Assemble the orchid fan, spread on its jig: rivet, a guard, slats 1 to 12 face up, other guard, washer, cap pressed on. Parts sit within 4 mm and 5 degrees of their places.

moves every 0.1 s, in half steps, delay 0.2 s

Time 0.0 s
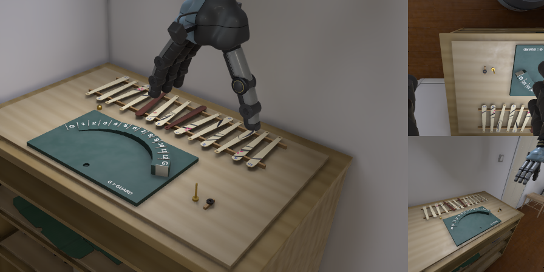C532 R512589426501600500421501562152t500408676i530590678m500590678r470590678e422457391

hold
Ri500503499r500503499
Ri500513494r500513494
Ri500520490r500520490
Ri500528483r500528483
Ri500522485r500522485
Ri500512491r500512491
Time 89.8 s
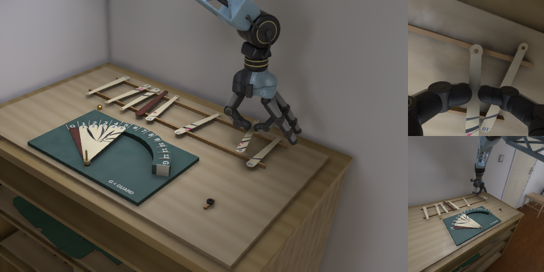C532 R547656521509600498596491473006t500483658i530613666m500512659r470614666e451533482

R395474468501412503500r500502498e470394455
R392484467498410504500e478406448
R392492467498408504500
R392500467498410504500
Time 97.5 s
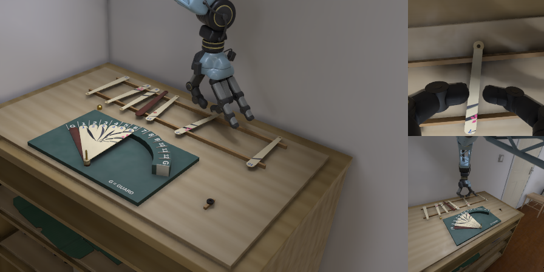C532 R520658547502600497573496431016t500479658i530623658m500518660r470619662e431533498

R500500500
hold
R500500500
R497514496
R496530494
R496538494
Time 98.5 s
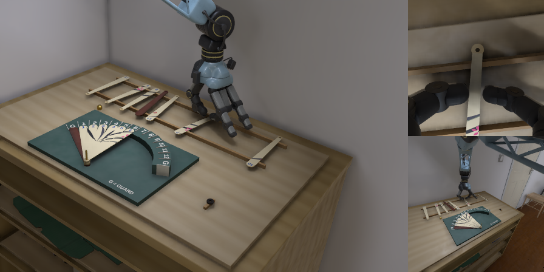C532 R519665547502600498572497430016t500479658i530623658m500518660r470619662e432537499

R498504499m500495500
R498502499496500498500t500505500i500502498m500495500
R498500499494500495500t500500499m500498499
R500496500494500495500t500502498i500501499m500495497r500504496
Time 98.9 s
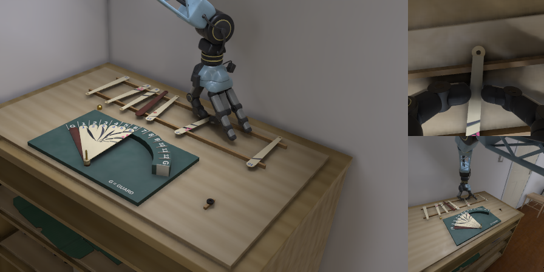C532 R519667547502600498572497430010t500483658i530622659m500516661r470619662e432538499

R500488500495500496500i500498501r500502499
R498474499497494496500i500497502m500495498r500501500
R493464497499486497500t500502499i500498502r500499500
R483454485500462500500i500501500
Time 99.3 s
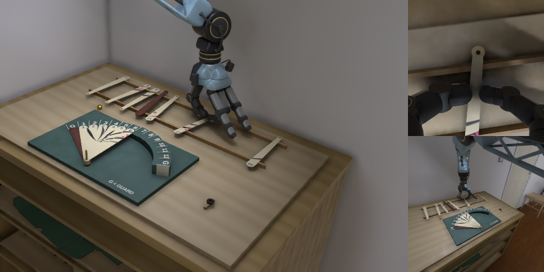C532 R519666546505600494571492430007t500483657i530620661m500513659r470618663e430539501

R470452475501436503500t500503499r500498501
R454452461501420503500i500501499e480398468
R443456453499414502500i500498501r500504497e479392459
R435466445499412502500i500496503e486394449
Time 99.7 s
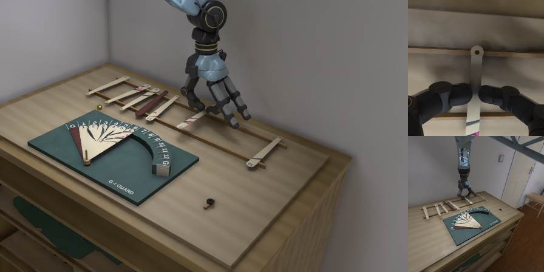C532 R516658544507600496586492450006t500483658i530616664m500513660r470613667e427527498

R432474442499410502500
R431486439499410502500i500496503m500496498
R428494442499408502500
R431500441498408504500i500499501
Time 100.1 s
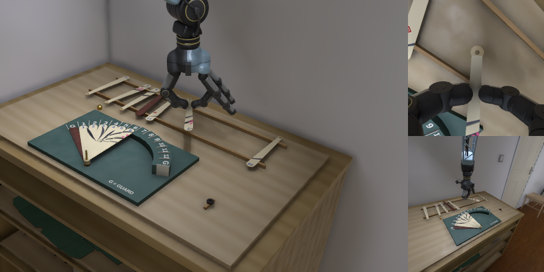C532 R504651533509600501599491509006t500484658i530614666m500513660r470614666e424506489

R431500441498408504500
R431498441500410504500
R431498441501410503500t500503498i500502498
R432500442499410502500
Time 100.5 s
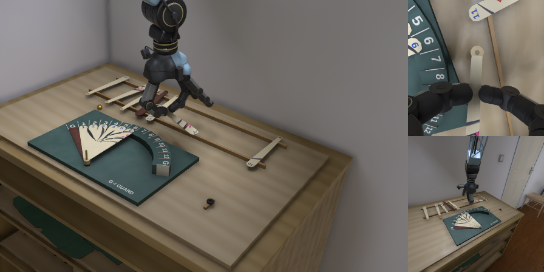C532 R490650522507600505574492567006t500484658i530612667m500513660r470614666e428492474

R432500443499408502500
R430500443498408504500i500498501
R431498439498408504500
R432500442499410502500
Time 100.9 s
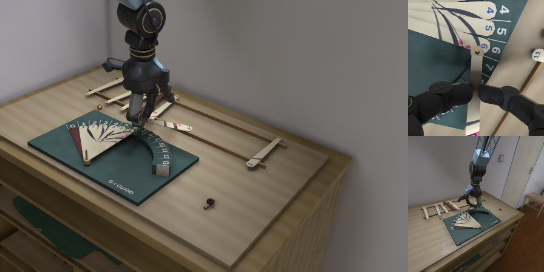C532 R476650510503600508519492598006t500484658i530613666m500513660r470614666e433484460

R433504444499410502500
R440510450499416502500
R450518456499424502500
R466520473499444502500
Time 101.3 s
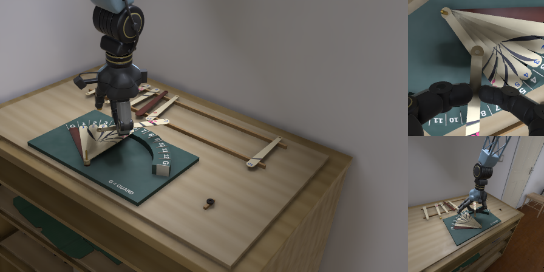C532 R462651499498600507457493590006t500484658i530611667m500513660r470614666e437479449

R483518485499466502500
R494512495499486502500
hold
R500500500
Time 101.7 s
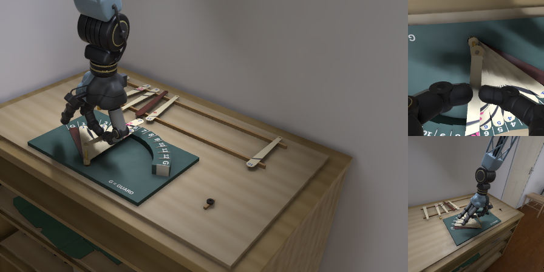C532 R454654492495600505424493565006t500484658i530611667m500513660r470614666e440480445

hold
hold
R500504500
R501506498
